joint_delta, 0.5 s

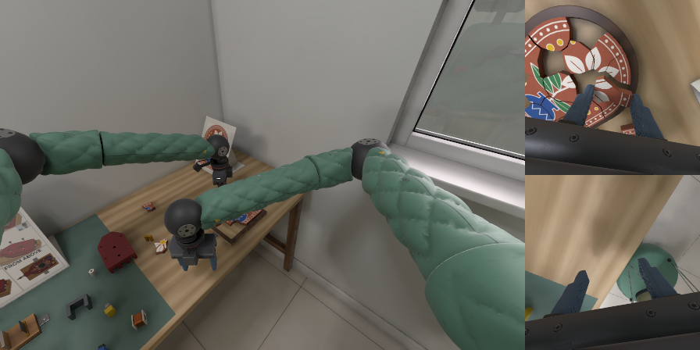R joints 79 19 -99 121 -106 85 112, 516 107 834, 0 0 -100, -15 -99 0, 72. L joints 90 24 -109 86 -89 71 143, 848 31 822, 0 0 -100, 99 -14 0, 51. Torso joints 657. Base. Camera 151 -13 1429, 78 -13 -61, -17 -99 0

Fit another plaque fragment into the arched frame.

L493497496496493496507490 B500500500
